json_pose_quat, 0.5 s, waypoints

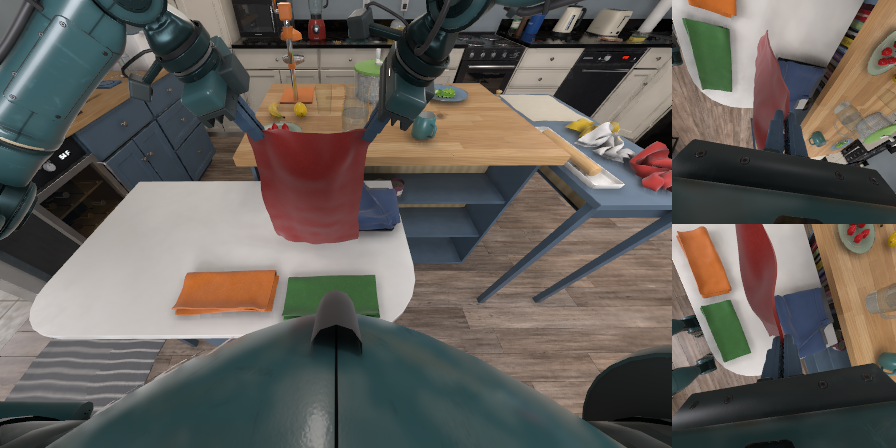R 500 -62 1206, 34 32 -88, 94 -10 33, 3. L 497 143 1210, 35 -29 -89, 94 8 34, 4. Base. Head 0 49. Camera 107 -1 1401, 66 0 -75, 0 -100 0
{"right": {"position": [0.500, -0.062, 1.206], "rotation": [0.001, 0.702, 0.669, 0.244], "gripper": 0.003}, "left": {"position": [0.497, 0.143, 1.210], "rotation": [0.232, 0.679, 0.696, 0.018], "gripper": 0.004}, "base": [0.000, 0.000, 0.000], "head": [0.001, 0.852]}

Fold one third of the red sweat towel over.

{"right": {"position": [0.500, -0.061, 1.206], "rotation": [0.002, 0.702, 0.669, 0.244], "gripper": 0.005}, "left": {"position": [0.497, 0.144, 1.210], "rotation": [0.233, 0.678, 0.697, 0.017], "gripper": 0.000}, "base": [0.000, 0.025, 0.000]}
